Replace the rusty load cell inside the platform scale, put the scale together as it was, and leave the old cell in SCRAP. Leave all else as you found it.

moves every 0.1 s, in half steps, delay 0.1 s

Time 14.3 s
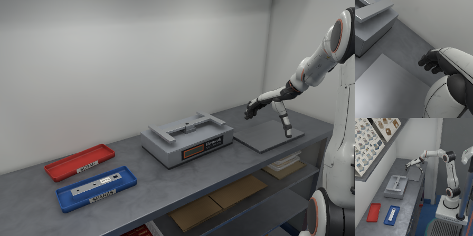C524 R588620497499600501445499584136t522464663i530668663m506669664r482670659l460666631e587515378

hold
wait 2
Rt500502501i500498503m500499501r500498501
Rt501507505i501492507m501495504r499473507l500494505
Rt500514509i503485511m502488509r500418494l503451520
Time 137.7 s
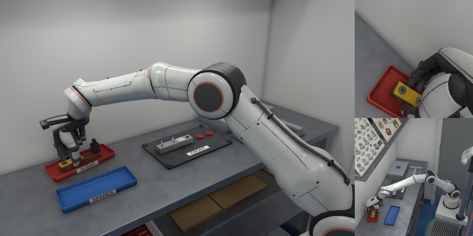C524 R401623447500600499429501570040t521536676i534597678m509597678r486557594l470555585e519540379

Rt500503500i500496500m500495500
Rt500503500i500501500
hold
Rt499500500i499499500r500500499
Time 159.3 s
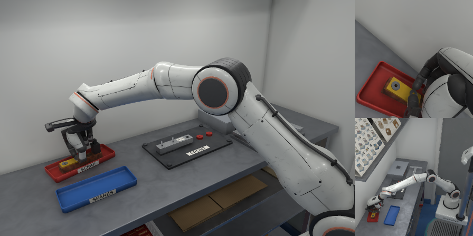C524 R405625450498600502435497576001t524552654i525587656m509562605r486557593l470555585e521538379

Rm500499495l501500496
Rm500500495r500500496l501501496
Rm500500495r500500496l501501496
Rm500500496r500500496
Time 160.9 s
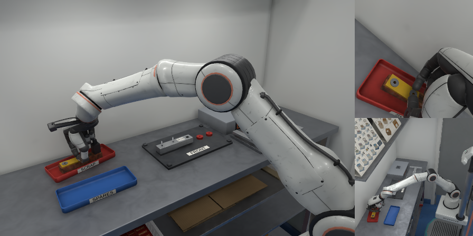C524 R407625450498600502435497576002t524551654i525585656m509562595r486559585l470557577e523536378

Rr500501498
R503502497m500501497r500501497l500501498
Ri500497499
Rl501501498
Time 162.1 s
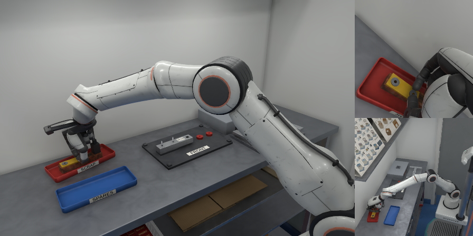C524 R407625450502600505436497576002t524550655i525585656m509563592r485560582l469559574e521537378

Rt500502499i500498499
Rt500501500i500499500l500500501
Rt500499500i500501500l500500501
Rt500498500i500502500l501500500
Rt500497500i500503500l501500499
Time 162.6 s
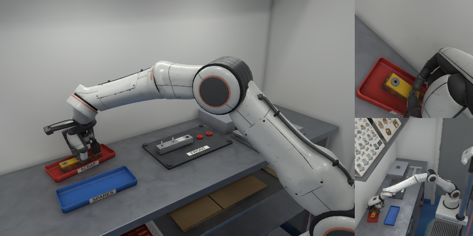C524 R407625450501600505436497576002t524550655i525585656m509563592r485560582l469559575e521537378

Rt500496500i499504500
Rt500496500
Ri499503501
Rt500498501
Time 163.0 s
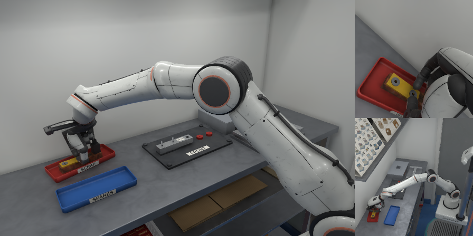C524 R408625450502600505436497576007t524547654i525588656m509563592r485560582l469559574e521537378

hold
R503490500
R503472500t500501500r501500500l499500500
R501454499t500500499m500500502r501499502l500499502
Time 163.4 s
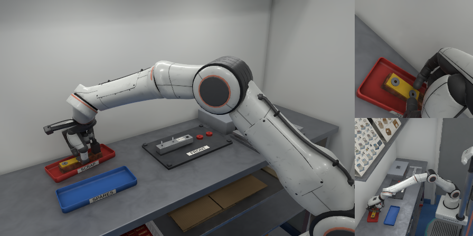C524 R408624450502600505436497576010t524545655i525590657m509563592r485560582l469559574e522537377

R501444499i500498500m500499507l500498505
R501442499t500499500m499500508r500499503l500499505
R503444500m499500508r500496505l500501504
R504448496m500499505r500496506l501500502
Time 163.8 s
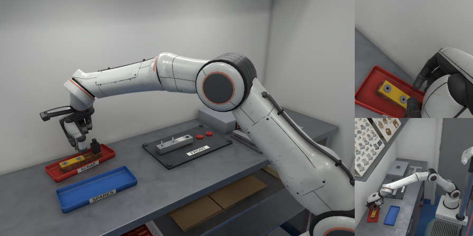C524 R407613450501600506436497576009t524545654i525589657m509563599r486559585l468557579e523535377

R507460493m500499505l501500502
R507474490m500500503r500500503l501500502
Rl500500502
Rr500501502l500499502
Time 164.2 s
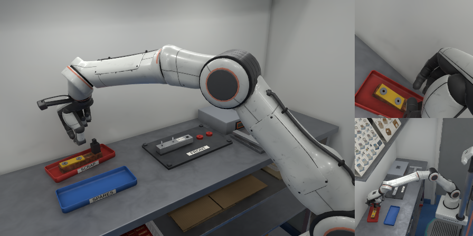C524 R408606448501600506436497576009t524545655i525589657m509561605r486555591l469558582e525533375

hold
Rr499501502l501499501
Rt500499501i500501502m500500501
Rt500491510i499512512m499502511
Rt499471521i500532521m498517546
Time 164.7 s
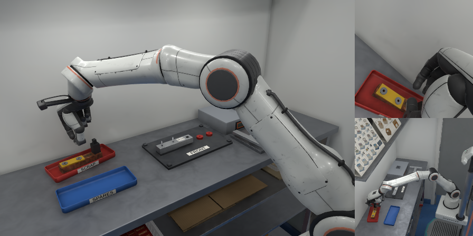C524 R408606449502600505436497576011t524544656i525590659m509562606r486557593l470556584e525533375

Rt500455520i504548517m496557567
Rt499455510i508539507m499574554l500499501
Rt498469499i508520499m502564523
Ri505509498m503535503
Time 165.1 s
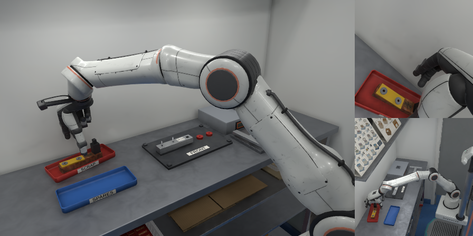C524 R408606449502600505436497576119t523494677i530643679m506626677r486557593l469556584e525533375

hold
Rl501500500
R503498500t499509501i501497500m500496500
R496504501496500501500t499515502i501490501m500489501
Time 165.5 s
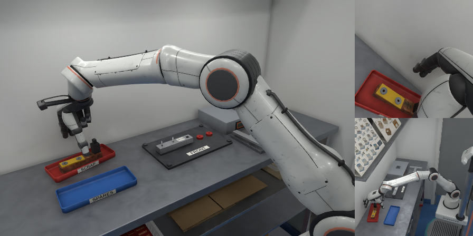C524 R408606449502600505436497576136t522485675i533648677m509648678r486557594l470555585e525533375

R489510503492502503500t500516501i500487500m500487500
R489516503493502501500t500513500i500489500m501488500
R493514501496502501500t500511500i500489500m501489500
R497512500t500513500i500488500m500488500
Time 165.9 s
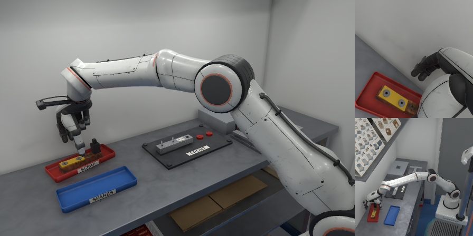C524 R406609449501600501436500577106t521505677i534632678m509633678r486557594l470555585e522536377

R500510500499500501500t500514500i500489500m500488500
R501514499t500511500i500489500m500488500
R501512499499500501500t500509500i500488500m500488500
R501506499t500509500i500488500m500488500
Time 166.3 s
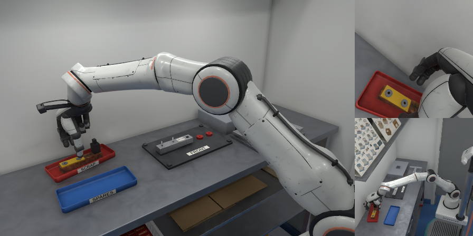C524 R405613449501600500437501577076t521520677i534617678m509617678r486557594l470555585e521537378

Rt500508500i500488500m500488500
Rt500509500i500488500m500488500
Rt500509500i500494500m500495500
Rt500502500i500495500m500495500
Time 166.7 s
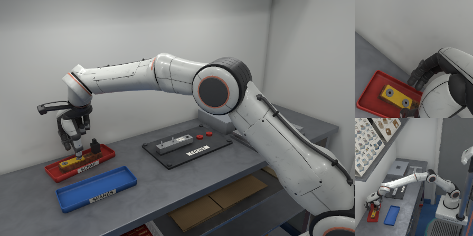C524 R405613449500600499437501577049t521531677i534601678m509601678r486557594l470555585e521537378

Rt500503500i500497500m500496500
Rt500501499m500498499l500500499
Rt500506499i500496499m500497499r500501496l500501497
Rt500501500i500499500m500499500r500501500l501500500
